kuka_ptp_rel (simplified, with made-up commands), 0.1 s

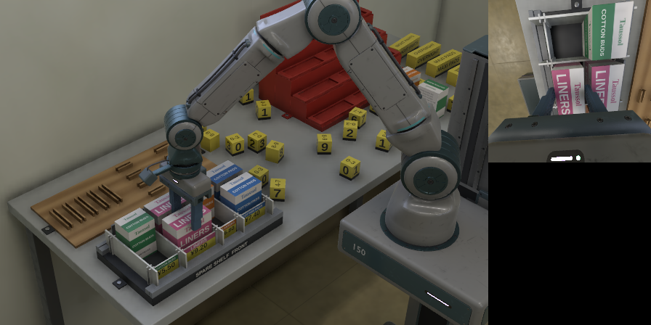R joints 55 30 15 107 -11 44 -34, 420 -336 103, 1 -1 -100, 0 -100 1, 53. Torso joints 545. Base. Camera 1174 622 1115, -56 -59 -58, -72 69 0

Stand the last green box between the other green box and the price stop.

PTP_REL {A1 0.14, A2 -0.66, A3 0.17, A4 -0.13, A5 0.24, A6 0.74, A7 -0.18}
GRIP(64.3)
